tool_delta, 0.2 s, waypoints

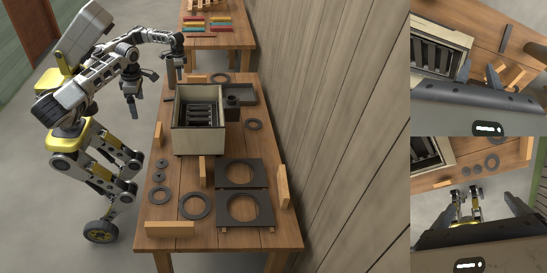R -254 645 868, 0 100 0, 0 0 -100, 110. L -144 827 1381, 1 100 0, -15 0 99, 35. Base. Camera 1065, 0 68 73, 100 1 0

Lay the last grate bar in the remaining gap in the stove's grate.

R500500500500500500500 L524569585500500493500 B500500500
